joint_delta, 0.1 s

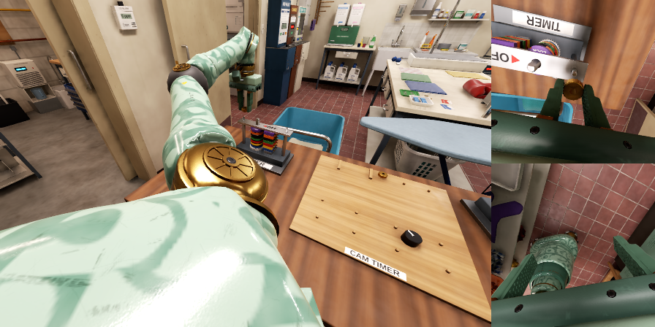R joints 115 60 -95 114 -118 116 -165, 444 -281 175, 0 0 -100, 0 -100 0, 110. L joints 77 108 -59 57 -135 128 136, 177 780 200, 0 0 -100, -78 63 0, 27. Torso joints 288. Base. Head 83 38. Camera 96 86 476, 9 78 -62, 99 -12 0

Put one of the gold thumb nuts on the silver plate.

L505501493504503497504494 B500500500 E500500
